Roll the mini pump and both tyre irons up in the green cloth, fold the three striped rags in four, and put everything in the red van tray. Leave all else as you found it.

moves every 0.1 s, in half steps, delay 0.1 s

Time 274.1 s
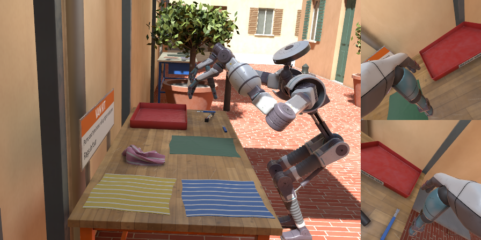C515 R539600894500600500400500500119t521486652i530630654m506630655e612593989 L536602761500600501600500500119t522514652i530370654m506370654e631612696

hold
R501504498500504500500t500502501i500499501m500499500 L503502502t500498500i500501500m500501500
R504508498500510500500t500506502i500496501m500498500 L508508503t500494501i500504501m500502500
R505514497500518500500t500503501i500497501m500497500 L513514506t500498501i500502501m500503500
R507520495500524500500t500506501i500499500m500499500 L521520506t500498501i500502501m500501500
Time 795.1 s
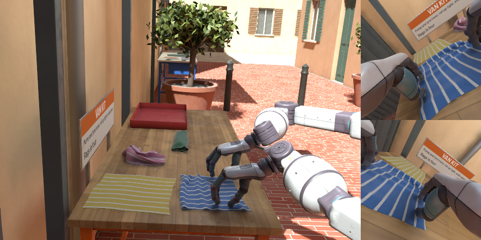C515 R547648591469595500405469500029t521534653i530584654m506584654e638607697 L547649534469595500595531501029t522466653i530417654m506417654e628617424

R513502500 L514502498
R507500501t500496501 L508500499
R503492500 L503492500t499502501
R499482502t500496501 L499482502
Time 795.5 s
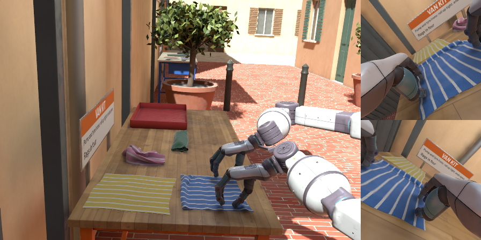C515 R550648590469595500405469499030t521533653i530584654m506584654e639607697 L550649534469595500595531500029t522467653i530417654m506417654e628617424

R494478501500500497500t500499500 L494478501500500497500
R492482501501500493500t500501499 L490480500501500493500t500499500
R479488501501500483500 L478486498500500484500
R465492503500500474500t500501500e475472477 L467492500500500474500e478474521
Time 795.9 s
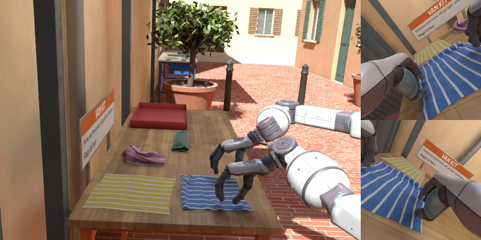C515 R548644591473596500404473499032t521531653i530584654m506584654e637605696 L549644534473596500596527501030t521468654i530417654m506417654e626614425

R450494502499500472500t500501500e466472468 L453494498501500470500e473472527
R443494504499500472500e463480463 L444496497501500470500e472478532
R450498502500500477500e469486468 L448498498500500477500
R460498502500500484500 L461498497500500484500
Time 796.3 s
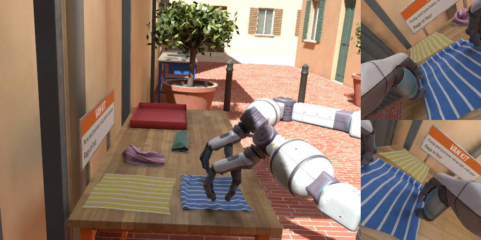C515 R539643591494600500400494500031t522532653i530584654m506584654e629600689 L539644534494600500600506500030t521468654i530417654m506417654e621609432

R479498501 L480498500501500493500
R494498501501500498500
hold
hold
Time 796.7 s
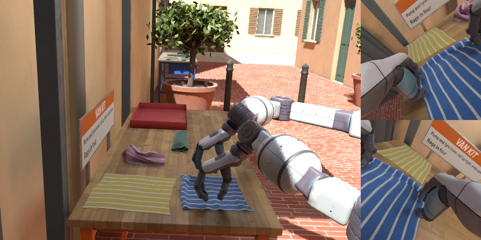C515 R535643591500600500400500499031t522532653i530584654m506584654e628599687 L535643534499600500600501500030t521468654i530417654m506417654e619609434

L500500500500500500500
hold
R499502502 L500500500
hold
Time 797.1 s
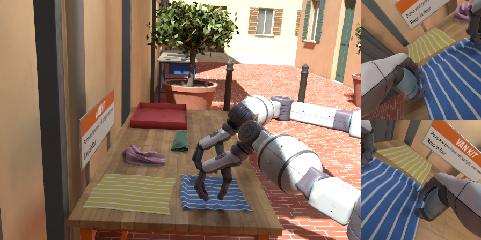C515 R535643591500600500400500499031t522532653i530584654m506584654e628599687 L535643533499600500600501500030t521468654i530417654m506417654e619609434

hold
hold
R493504499 L494504501
R486506502 L487506500
R479508501 L482510501
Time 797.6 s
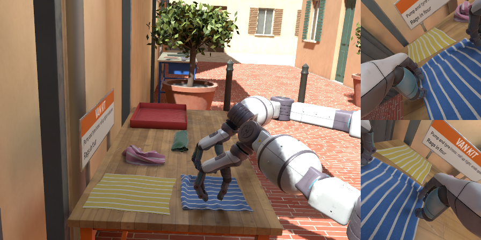C515 R533644592500600500400500499031t522532653i530584654m506584654e627600686 L534644533499600500600501500030t521468654i530417654m506417654e619609434

R474510500 L479512501
R477512500 L482514501
R484512500 L487514500
R490512503 L493514499
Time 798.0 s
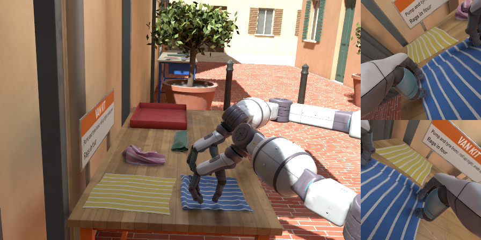C515 R529647592500600500400500499031t522532653i530584654m506584654e625601684 L530647534500600500600500500030t521468654i530417654m506417654e618611436

R494512501 L496514499
R497514500 L497514500
R498514499 L497512500
R500512500 L498510499
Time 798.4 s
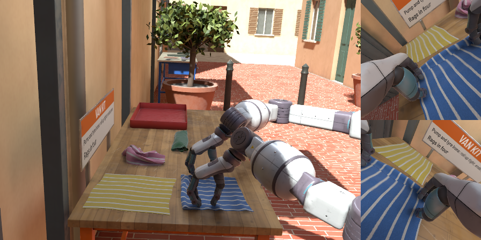C515 R528649592500600500400500499031t522532653i530584654m506584654e625603684 L529650534499600500600501500030t521468654i530417654m506417654e618612436

R500508500 L500506500
hold
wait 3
R497504500t500501500i500499500m500499500 L497502500t500498499i500501500m500501500
Rt500503500i500498500 Lt501495499
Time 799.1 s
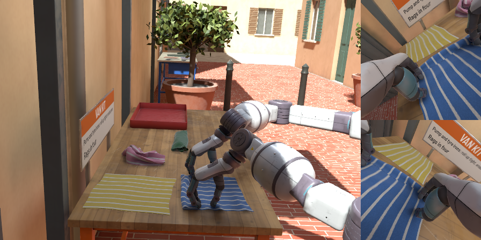C515 R528650592500600500400500499031t522533653i530584654m506584654e625603684 L529650534499600500600501500030t521468654i530417654m506417654e618613436

R497504500t501513497i500492498m500496499 L497502500t501490498i500505499m500502500
R496504502t502523494i500486496m500493498 L497500500t500498500i500502500
R494502501t502524492i500485495m500492497 L496500499m499500500
Ri500489497m500494498 L497500500t500493498i500506499m500503499
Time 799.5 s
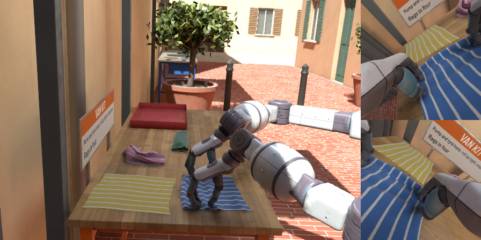C515 R527651592500600500400500499005t523549649i530572652m506578653e625603683 L529651534499600500600501500021t522461652i530420654m506419654e618613437

R498500499t501508497i500493498m500495499 L497500500t502481494i500513496m500507498
R497500500t501507498 Lt502477492i500515495m501509497
Rt501505499e500492500
Rt501503500i500495499m500499501 Lt498515505i500491503m500497502
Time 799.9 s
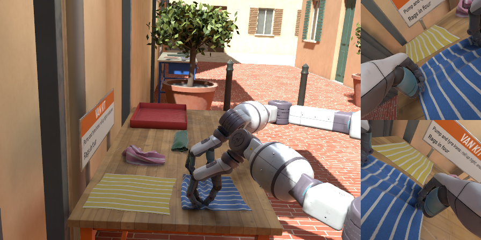C515 R527651592500600500400500499000t522556647i530569651m506572651e625603683 L528651534499600500600501500000t523446647i530431651m506427652e618613437

Rt501499501i500497500 Lt499514505i500492503
Rt500496502i500498500m500500501 Lt500503502i500499501m500499501
Rt500494503i499500501 Lt500504502i500497501m500498501
Rt500493503i500501501m500502501 Lt500504502i500499501m500500501
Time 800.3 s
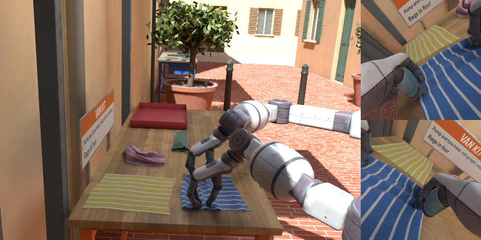C515 R526651592499600500400499499000t522554649i530570652m506571652e625602683 L528651534499600500600501500009t522455651i530426653m506424653e618613437

Rt500494503i500502501
Rt500495502m500501501
Rt499495501i500502501m500501501 Lt500502500
hold
